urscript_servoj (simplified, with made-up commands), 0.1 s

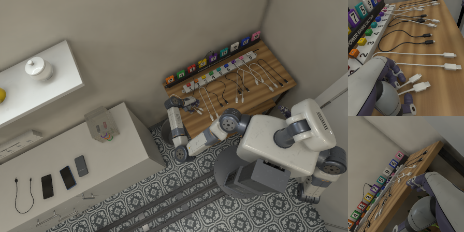R joints -25 12 -10 104 112 -45 -20, 346 -30 841, -3 100 2, 100 3 1, 96, tips 15 -12 123, 21 106 124, 4 106 125, -13 107 122, -28 104 102. L joints -46 26 57 106 94 -86 -44, 184 471 837, -11 -42 -90, -97 25 0, 14, tips 17 -26 107, 17 -66 108, 6 -44 74, -10 -40 66, -21 -39 60. Torso joints 723. Base. Camera -270 211 2256, 23 25 -94, 42 -90 -13
right: servoj([-0.4329, 0.2072, -0.1697, 1.8072, 1.9612, -0.7797, -0.3514])
right: rq_move(0)
right: set_thumb([0.015, -0.012, 0.123])
right: set_index([0.021, 0.106, 0.124])
right: set_middle([0.004, 0.106, 0.125])
right: set_ring([-0.013, 0.107, 0.122])
right: set_little([-0.028, 0.104, 0.102])
left: servoj([-0.8056, 0.4454, 0.9901, 1.8549, 1.6370, -1.4952, -0.7619])
left: rq_move(217)
left: set_thumb([0.017, -0.026, 0.107])
left: set_index([0.017, -0.066, 0.108])
left: set_middle([0.006, -0.044, 0.074])
left: set_ring([-0.010, -0.040, 0.066])
left: set_little([-0.021, -0.039, 0.060])
set_torso([0.723])
set_base([0.000, 0.000, 0.0000])

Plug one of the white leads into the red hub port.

right: servoj([-0.4341, 0.2074, -0.1687, 1.8077, 1.9625, -0.7809, -0.3524])
left: servoj([-0.8307, 0.4198, 1.0107, 1.8881, 1.6452, -1.5014, -0.7629])
left: rq_move(214)
left: set_thumb([0.016, -0.023, 0.107])
left: set_index([0.017, -0.070, 0.109])
left: set_little([-0.021, -0.038, 0.059])
